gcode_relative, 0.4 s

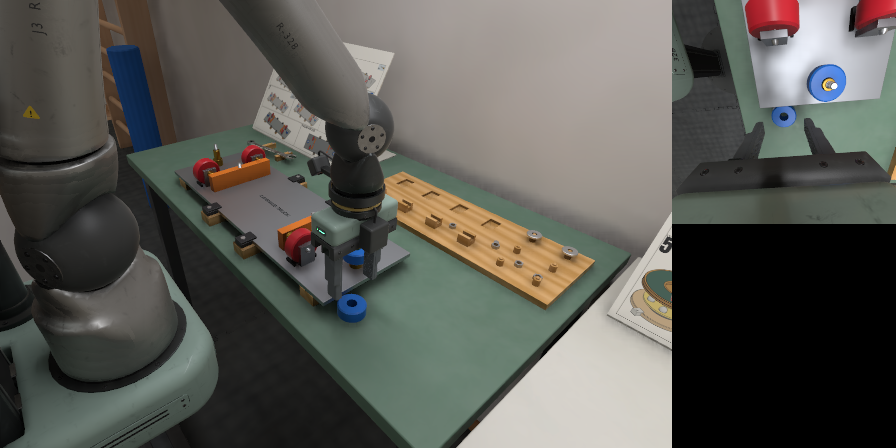R 326 -136 38, 0 0 -100, 100 2 0, 57. Base. Camera 27 -465 423, 53 65 -55, 78 -62 1

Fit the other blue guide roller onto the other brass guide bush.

G91 G1 X0.1 Y0.0 Z-13.3
